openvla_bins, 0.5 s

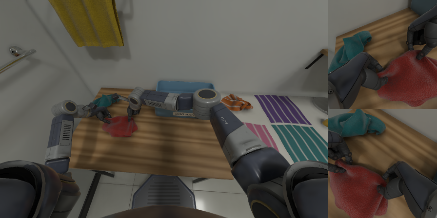R -217 61 692, -30 86 41, -17 -47 87, 1, tips 16 35 123, 16 59 124, 7 45 63, -10 43 56, -22 42 51. L -341 71 682, 33 72 61, -4 65 -76, 2, tips 15 -34 124, 16 -57 125, 6 -45 62, -10 -43 56, -22 -42 51. Base. Head 0 52. Camera 615, 0 -61 -79

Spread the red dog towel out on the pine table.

129 121 116 145 130 133 0 128 128 128 128 128 128 128 128 128 128 128 128 128 128 128 128 122 118 136 127 126 0 128 128 128 128 128 128 128 128 128 128 128 128 128 128 128 128 128 128 128 128
